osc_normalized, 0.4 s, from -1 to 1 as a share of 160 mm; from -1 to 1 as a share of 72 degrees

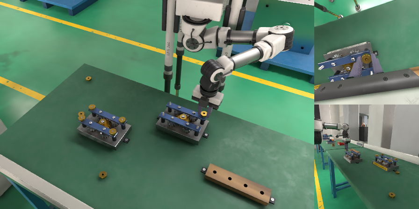R 559 125 100, 0 0 -100, 20 98 0, 27. Base. Camera 1276 162 887, -65 -22 -73, -31 95 -1

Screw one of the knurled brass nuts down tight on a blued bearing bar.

[-0.001, -0.001, -0.024, 0.001, -0.003, -0.073, 0.66, 0.000, 0.000, 0.000]
